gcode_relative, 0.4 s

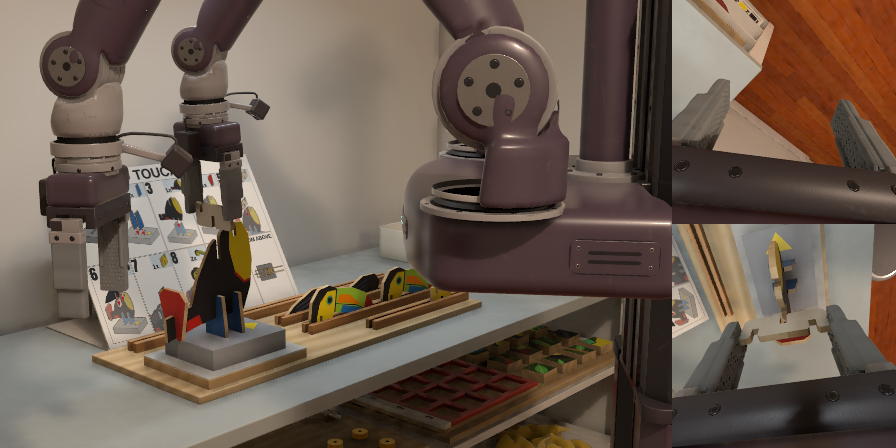R 450 -258 1028, -4 -6 -100, -82 57 0, 75. L 451 174 1017, 0 0 -100, 0 100 0, 94. Base. Camera 73 1065 1267, 15 -97 -19, -99 -15 0

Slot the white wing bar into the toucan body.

T1 G91 G1 X-1.9 Y-1.9 Z-5.4 A0.6 B-0.9 C0.0 S64.9
